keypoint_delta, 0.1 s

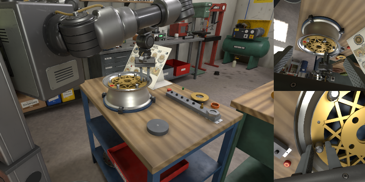R 42 340 885, 0 100 0, -100 0 1, 26. L -269 171 1072, 44 77 -46, 72 0 69, 110. Base. Camera 477, 0 43 90, 100 1 0

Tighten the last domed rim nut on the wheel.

R500494500 B500500500
